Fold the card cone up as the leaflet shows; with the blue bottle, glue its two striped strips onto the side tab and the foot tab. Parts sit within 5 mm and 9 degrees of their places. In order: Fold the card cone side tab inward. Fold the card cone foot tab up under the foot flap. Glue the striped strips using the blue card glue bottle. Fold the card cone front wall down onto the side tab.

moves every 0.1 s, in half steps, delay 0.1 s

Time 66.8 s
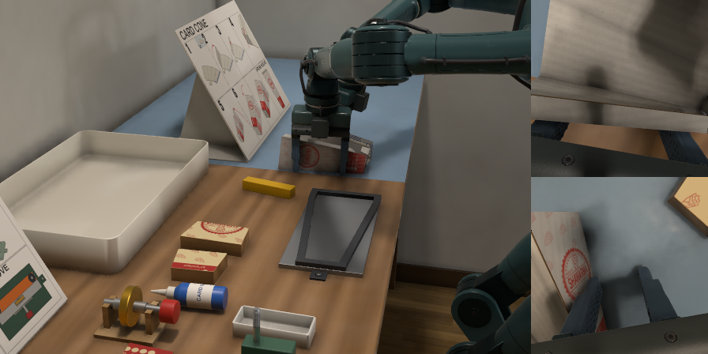C522 R539627624482598506542503591041e598554675 L529632588501600503599500486081e544556515

R492476488491486510500
R490478484489484510500
R489478480489482510500
R488478477492482507500 L501500502504500501500
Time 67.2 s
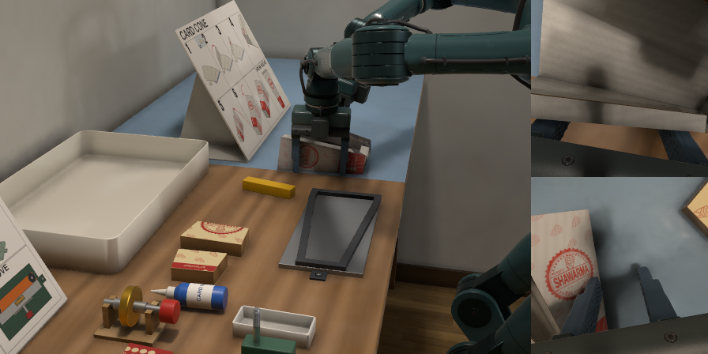C522 R537623622475597498533511594040e600553677 L529632587501600503599500486081e544556515

R489482474493484504500 L501500502508500499500
R494490481
hold
hold
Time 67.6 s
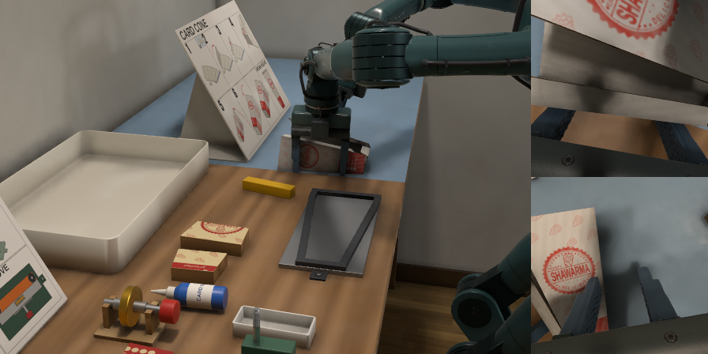C522 R536619618472596492524515596041e600552678 L529632587501600506599500486081e544557513

hold
hold
hold
hold
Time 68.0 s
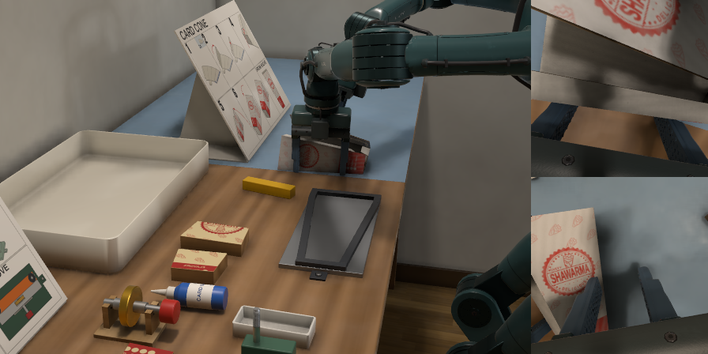C522 R536619618472596492524515596041e600552677 L529632588501600507599500486081e544557513

R494496489499494498500 L500500500508500499500
R488490479499488498500 L500500500516500499500
R486488471501486497500 L500498500524500496500
R489490474503488497500 L500498500528500495500e505512452
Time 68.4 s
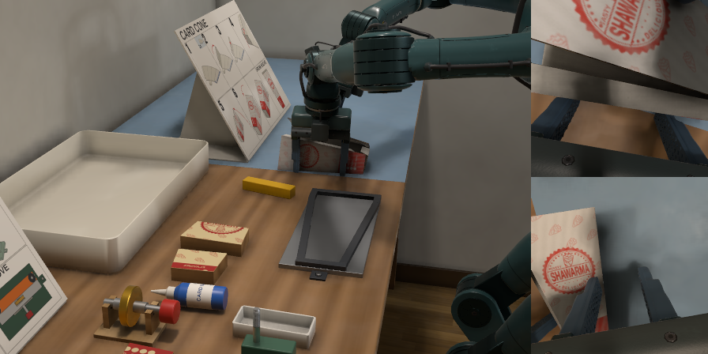C522 R534618615474596490519515597041e599552676 L529632587502599514599500486081e544557510

R492492477508492497500 L497496499528500497500
R494494481512496498500 L499498498528500497500
R495496485514498497500 L499500498522500497500
R494496489514498497500 L499500498514500497500
